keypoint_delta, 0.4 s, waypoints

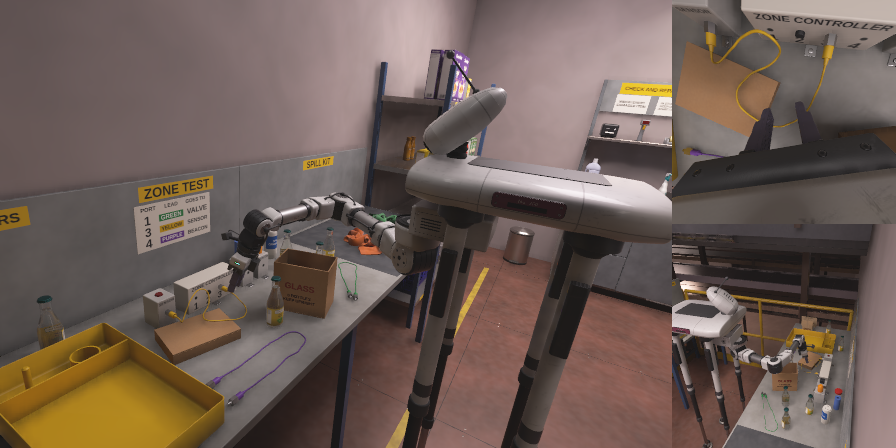R -266 581 1043, -31 95 3, 19 3 98, 32. Base. Camera 1562, 3 32 95, 100 -9 0

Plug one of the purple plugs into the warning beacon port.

R535510409525504484479497482 B500500500
